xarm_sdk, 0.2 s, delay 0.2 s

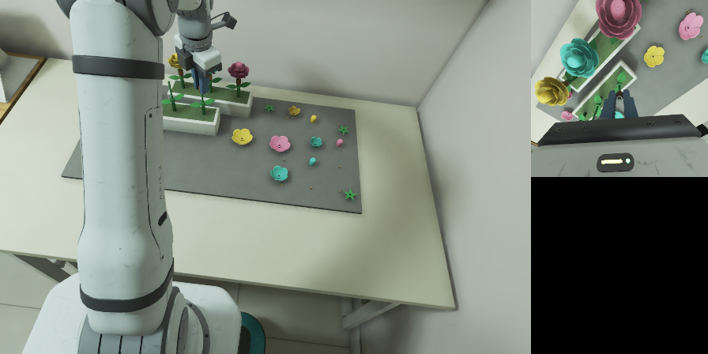R 629 40 158, 0 0 -100, -65 -76 0, 13. Base. Camera 13 -130 738, 54 -2 -84, 9 -99 8
arm.set_servo_cartesian([629.2, 40.1, 158.1, -179.9, 0.2, -40.6])
arm.set_gripper_position(100)
base.move(0.0, 0.0, 0.0)

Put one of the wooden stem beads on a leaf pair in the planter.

arm.set_servo_cartesian([629.6, 41.1, 126.6, -180.2, -0.2, -40.6])
arm.set_gripper_position(74)
base.move(0.1, 0.0, 0.0)
